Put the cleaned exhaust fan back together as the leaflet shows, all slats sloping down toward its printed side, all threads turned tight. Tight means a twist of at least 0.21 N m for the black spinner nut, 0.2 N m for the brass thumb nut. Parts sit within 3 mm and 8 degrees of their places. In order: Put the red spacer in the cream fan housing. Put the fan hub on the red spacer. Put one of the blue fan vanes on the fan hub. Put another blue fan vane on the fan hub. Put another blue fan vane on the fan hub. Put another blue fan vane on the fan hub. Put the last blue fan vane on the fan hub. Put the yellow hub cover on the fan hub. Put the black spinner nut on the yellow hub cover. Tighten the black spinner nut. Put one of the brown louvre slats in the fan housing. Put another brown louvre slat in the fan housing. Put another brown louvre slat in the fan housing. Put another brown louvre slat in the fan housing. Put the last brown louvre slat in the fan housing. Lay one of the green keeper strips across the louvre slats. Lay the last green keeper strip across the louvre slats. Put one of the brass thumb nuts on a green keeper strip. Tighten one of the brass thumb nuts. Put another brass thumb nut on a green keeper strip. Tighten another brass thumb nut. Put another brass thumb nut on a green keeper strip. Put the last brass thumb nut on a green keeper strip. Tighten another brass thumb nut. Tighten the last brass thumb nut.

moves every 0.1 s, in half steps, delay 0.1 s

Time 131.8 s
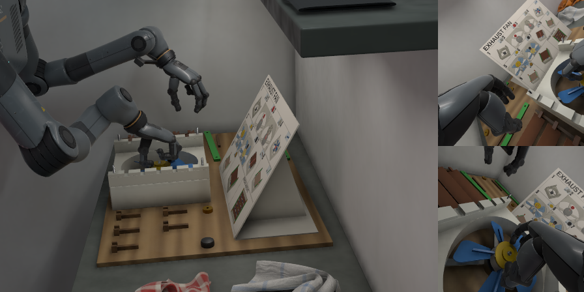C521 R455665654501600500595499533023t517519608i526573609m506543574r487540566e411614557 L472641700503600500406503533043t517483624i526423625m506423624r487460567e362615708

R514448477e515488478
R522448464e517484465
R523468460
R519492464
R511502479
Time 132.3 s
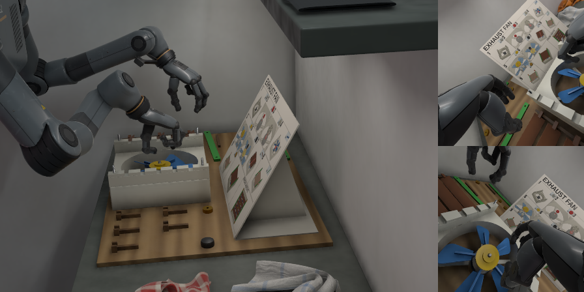C521 R459654647501600500595499533023t517519608i526573609m506544575r487540566e413612551 L472641700503600500406503533043t517483624i526423625m506423624r487460567e362615708

hold
hold
hold
hold
Rt500500501i500501502
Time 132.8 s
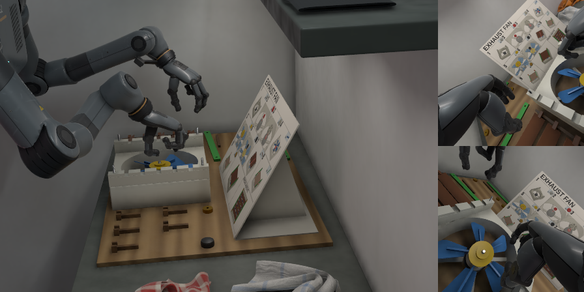C521 R461655644501600500595499533023t517519608i526573609m506544575r487540566e413612548 L472641700503600500406503533043t517483624i526423625m506423624r487460567e362615708

Rt500496507i500508509m500501511
Rt500485514i501520515m500509531
Rt500473513i502526512m500538546
Rt500475507i502520505m500559536
Rm500546518
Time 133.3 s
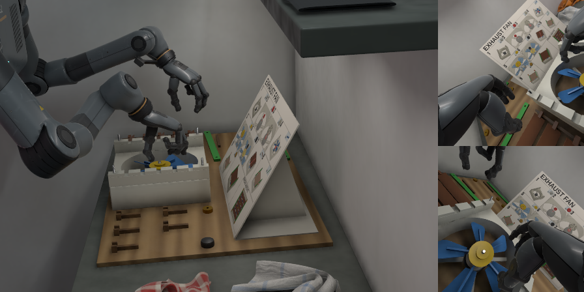C521 R461655644501600500595499533066t517499623i528598625m506564616r487540566e413612548 L472641700503600500406503533043t517483624i526423625m506423624r487460567e362615708

Ri501506499m500530502
Rt500496499
hold
hold
hold
R507484480t500513502i499494501m500493500
